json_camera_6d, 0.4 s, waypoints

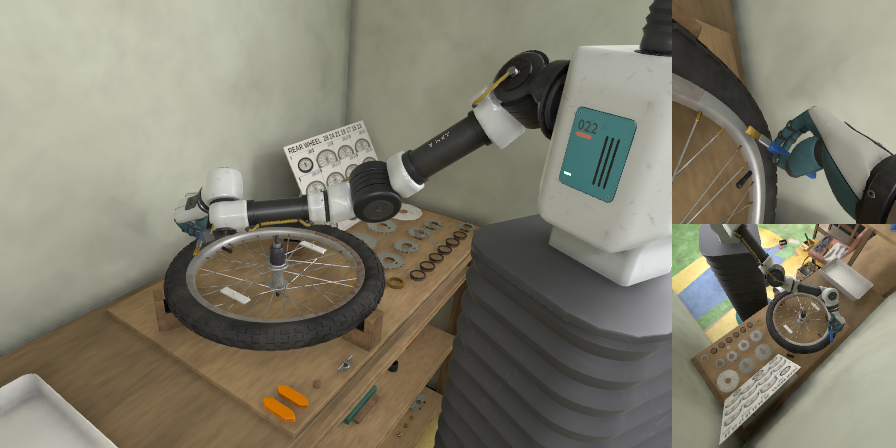R -328 16 1153, 4 45 89, -99 -9 9, 9, tips 16 32 124, 24 56 126, 6 57 125, -10 43 56, -22 42 51. Base. Camera 1477, 4 -89 -45
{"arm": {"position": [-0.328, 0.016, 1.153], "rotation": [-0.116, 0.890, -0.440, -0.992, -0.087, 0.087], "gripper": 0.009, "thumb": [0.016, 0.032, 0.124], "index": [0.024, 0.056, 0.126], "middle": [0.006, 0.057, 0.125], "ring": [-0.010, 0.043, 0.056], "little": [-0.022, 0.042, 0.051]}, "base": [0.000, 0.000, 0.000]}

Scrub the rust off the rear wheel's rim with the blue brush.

{"arm": {"position": [-0.335, 0.028, 1.127], "rotation": [-0.008, 0.909, -0.418, -0.999, -0.025, -0.034], "gripper": 0.000, "thumb": [0.019, 0.055, 0.116], "index": [0.021, 0.043, 0.121], "middle": [0.006, 0.048, 0.121], "ring": [-0.010, 0.043, 0.056], "little": [-0.021, 0.041, 0.052]}, "base": [0.000, 0.000, 0.000]}
